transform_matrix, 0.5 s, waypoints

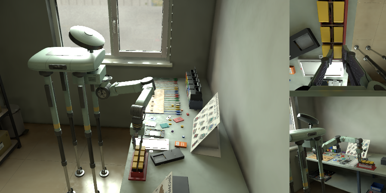R 520 -441 872, -1 0 -100, -100 1 1, 24. Base. Camera 639 -1603 1809, -6 89 -46, 100 6 0
matrix: -0.010 -1.000 -0.005 0.520 -1.000 0.010 -0.002 -0.441 0.002 0.005 -1.000 0.872; gripper: 0.024
base: 0.000 0.000 0.000

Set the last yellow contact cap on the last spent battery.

matrix: -0.010 -1.000 -0.005 0.520 -1.000 0.010 -0.001 -0.441 0.001 0.005 -1.000 0.868; gripper: 0.034
base: -0.001 0.001 0.000
